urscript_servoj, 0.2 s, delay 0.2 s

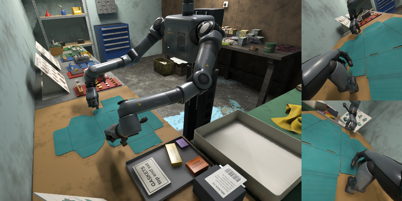R joints 37 26 -22 63 77 -67 -58, 646 -145 13, -1 19 -98, 38 91 17, 18, tips 18 23 108, 26 69 109, 6 44 75, -13 40 67. L joints 39 36 -23 57 91 -71 -67, 646 240 32, -2 -20 -98, -38 91 -17, 18, tips 18 -22 108, 26 -68 109, 6 -44 75, -13 -40 67. Torso joints 692. Base. Camera 797 857 597, -42 -76 -50, -86 50 -5
servoj([0.6427, 0.4493, -0.3818, 1.1009, 1.3508, -1.1635, -1.0164]) # right
rq_move(208) # right
set_thumb([0.018, 0.023, 0.108]) # right
set_index([0.026, 0.069, 0.109]) # right
set_middle([0.006, 0.044, 0.075]) # right
set_ring([-0.013, 0.040, 0.067]) # right
servoj([0.6872, 0.6331, -0.4006, 1.0009, 1.5812, -1.2393, -1.1619]) # left
rq_move(208) # left
set_thumb([0.018, -0.022, 0.108]) # left
set_index([0.026, -0.068, 0.109]) # left
set_middle([0.006, -0.044, 0.075]) # left
set_ring([-0.013, -0.040, 0.067]) # left
set_torso([0.692])
set_base([0.000, 0.000, 0.0000])

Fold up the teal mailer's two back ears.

servoj([0.6448, 0.4387, -0.3855, 1.0791, 1.3506, -1.1527, -1.0320]) # right
rq_move(223) # right
set_thumb([0.017, 0.026, 0.108]) # right
set_index([0.026, 0.066, 0.109]) # right
servoj([0.7073, 0.5829, -0.4078, 0.8949, 1.5746, -1.2162, -1.2358]) # left
rq_move(225) # left
set_thumb([0.017, -0.027, 0.108]) # left
set_index([0.025, -0.065, 0.109]) # left
set_base([0.000, 0.000, -0.0001])
